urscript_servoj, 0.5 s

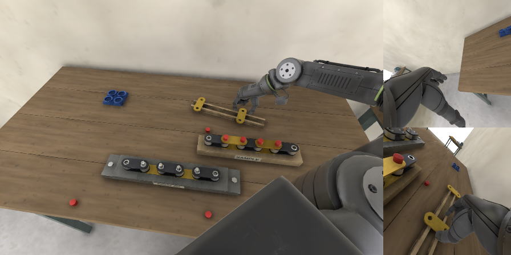R joints 98 99 -115 105 109 -44 -43, 403 -447 46, 0 0 -100, 81 59 0, 25, tips 12 13 105, 12 65 106, 5 36 62, -8 34 56, -18 33 50. L joints 145 81 -120 107 89 -77 26, 475 400 302, 0 0 -100, -100 0 0, 81, tips 13 10 103, 18 -89 104, 3 -90 105, -11 -90 102, -24 -88 86. Torso joints 678. Base. Head -33 51. Camera 116 -41 522, 52 -34 -78, -54 -84 0
servoj([1.7183, 1.7318, -1.9986, 1.8290, 1.9110, -0.7729, -0.7442]) # right
rq_move(177) # right
set_thumb([0.012, 0.013, 0.105]) # right
set_index([0.012, 0.065, 0.106]) # right
set_middle([0.005, 0.036, 0.062]) # right
set_ring([-0.008, 0.034, 0.056]) # right
set_little([-0.018, 0.033, 0.050]) # right
servoj([2.5307, 1.4151, -2.0980, 1.8717, 1.5529, -1.3501, 0.4457]) # left
rq_move(0) # left
set_thumb([0.013, 0.010, 0.103]) # left
set_index([0.018, -0.089, 0.104]) # left
set_middle([0.003, -0.090, 0.105]) # left
set_ring([-0.011, -0.090, 0.102]) # left
set_little([-0.024, -0.088, 0.086]) # left
set_torso([0.678])
set_base([0.000, 0.000, 0.0000])
set_head([-0.5740, 0.8954])

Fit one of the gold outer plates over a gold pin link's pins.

servoj([1.6835, 1.7075, -2.0464, 1.8077, 1.9397, -0.6955, -0.7901]) # right
set_ring([-0.008, 0.034, 0.055]) # right
set_little([-0.018, 0.033, 0.049]) # right
